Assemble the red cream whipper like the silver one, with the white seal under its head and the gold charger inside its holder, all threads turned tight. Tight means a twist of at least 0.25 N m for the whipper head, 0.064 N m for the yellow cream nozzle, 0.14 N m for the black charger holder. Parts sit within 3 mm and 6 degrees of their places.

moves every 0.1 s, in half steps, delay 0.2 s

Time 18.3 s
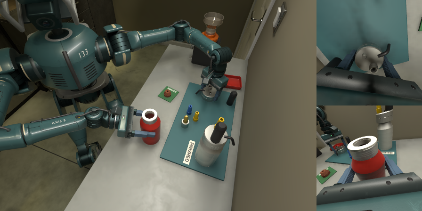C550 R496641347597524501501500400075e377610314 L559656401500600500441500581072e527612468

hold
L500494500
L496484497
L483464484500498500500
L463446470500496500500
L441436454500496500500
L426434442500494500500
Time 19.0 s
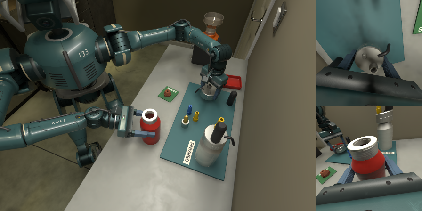C550 R496641347597524501501500400075e377610314 L555649397500600500440500580071e528609466

L420438436501492502500
L418442435501490502500
L415442435498488501500
L415444435498488501500
L414448433499490503500
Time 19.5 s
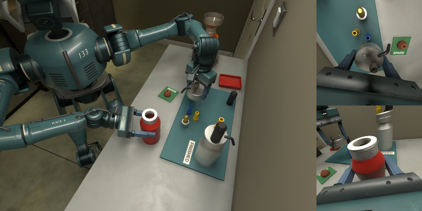C550 R496641347597524501501500400075e377610314 L536633382501600501434500576071e530598456

L416450432501490502500
L416452432500490500500e477438428
L413454431498490501500e471438429
L410458430498490501500
L411468432500492500500
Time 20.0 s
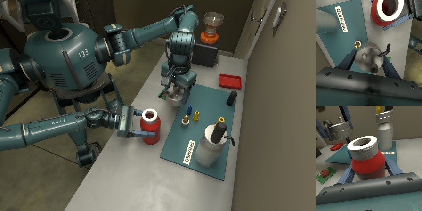C550 R496641347597524501501500400075e377610314 L512619363500600501427500568071e527582437

L422488440500494500500
L438504452498496501500
L466514471
L488516491
L500510500
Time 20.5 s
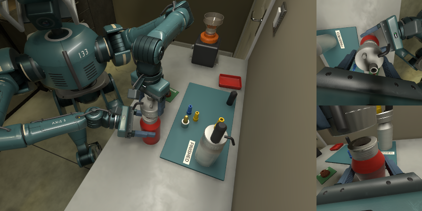C550 R496641347597524501501500400075e377610314 L491615347500600500423500564071e518572418

L503502501500498500500
hold
hold
L500500500
L498504501
L498512501
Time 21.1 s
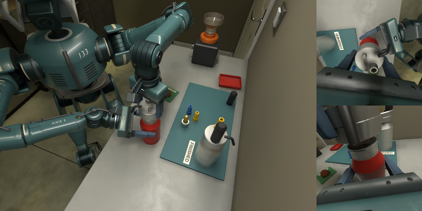C550 R496641347597524501501500400075e377610314 L491617347500600500422500563071e518572416

L500518500
L500524500
L500526500
L498520501
L498514501501506502500
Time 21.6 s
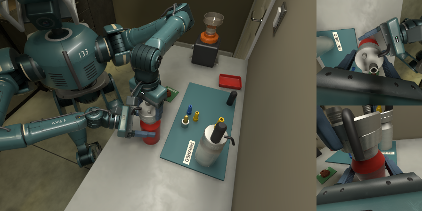C550 R496641347597524501501500400075e377610314 L491622347501600500422501563072e519574416

L498504501501528502500
L498502501501556502500e501506497
L498504501500584500500
L498502501500608500500
L498504501500618500500
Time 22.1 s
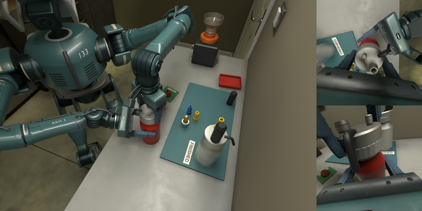C550 R496641347597524501501500400075e377609314 L491623347500600500437500578071e520575416

L498504501500620500500
L498504501500620500500e506516494
L497504499501618502500
L497504499499620503500
L498502501499620503500
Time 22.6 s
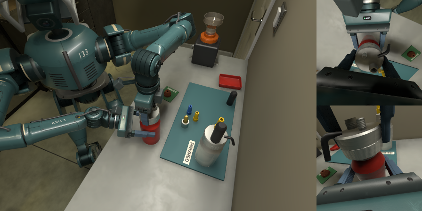C550 R496641347597524501501500400075e377610314 L491623347501600500538500593071e521580414

L498502501499618503500e507518496
L497502499499618503500
L496502500499620503500
R500506500500500500500 L496502502499622503500e505514497
L496502502499620503500
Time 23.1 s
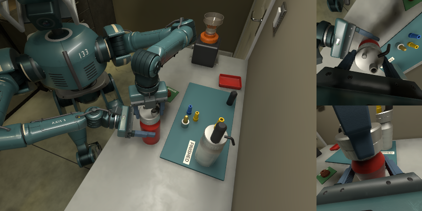C550 R496641347597524501501500400075e377609314 L491624347501600500600499496071e523586412

L496502502500618504500
L498502501502620504500
L496502502502620504500e502514495
L496502502501618502500
L496502502501620502500e498496501
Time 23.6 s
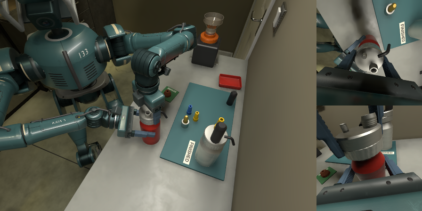C550 R496641347597524501501500400075e377610314 L491624347501600499540499408071e524590411

L498502501503620501500
L498502501501620502500e501506497
L498502501501620502500e500498500
L498502501501620502500e499494503
L498502501501620502500
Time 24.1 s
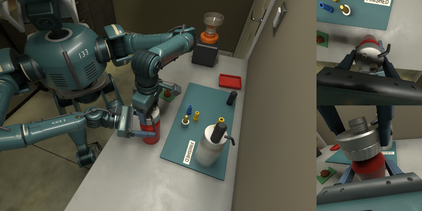C550 R496641347597524501501500400075e377610314 L491624347501600499444500417071e524590411

L498502501501616502500
L498502501501596502500e503510496
L496502502501572502500
L496502502501540502500
L498502501501516502500
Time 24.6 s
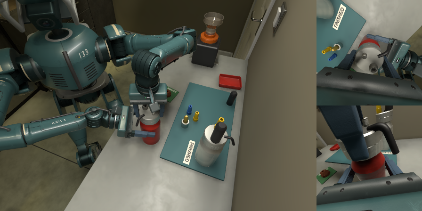C550 R496641347597524501501500400075e377610314 L491624347501600500401501513071e525591410

hold
hold
L496502502501500502514
hold
L498502501
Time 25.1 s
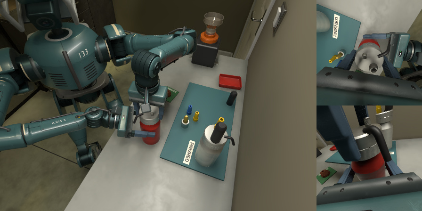C550 R496641347597524501501500400075e377610314 L491624347501600500403501524071e525592410

hold
L500496500
L500474500500488500500
L500452500500472500500
L500452500500446500500e486454508
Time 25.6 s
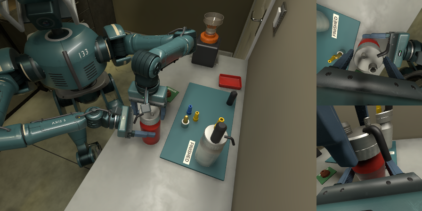C550 R496641347597524501501500400075e377610314 L491623347500600500403500523085e524591410

L500468500500420500500e486448517
L502484499500400500500e487452518
L502496499500394500500e490466515
L502500499500392500500
L500502500500390500500
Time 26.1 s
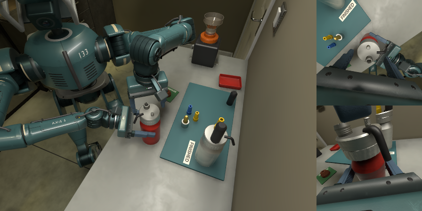C550 R496641347597524501501500400075e377610314 L491614347500600500406500465085e521581412

L499508498500388500500e496484509
L500518500500390500500e496484509
L500530500500390500500e499492510
L502538499500394500500e499496507
L502534499500410500500e501498506
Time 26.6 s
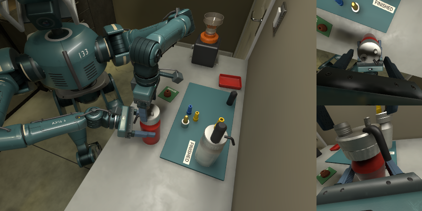C550 R496641347597524501501500400075e377610314 L490616347500600500483500401085e520576415

L500528500501430502473e500498504
L500516500500460500500e501500502
L500504500500488500500
hold
hold
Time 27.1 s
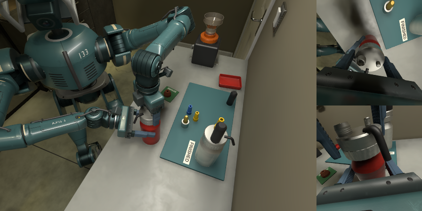C550 R496641347597523501501500400075e377610314 L491624347500600500554500416072e520576416

L498500501500500500500
L498500501500506500500
L498500501500534500500
L498500501500568500500
L498500501500594500500e507514496
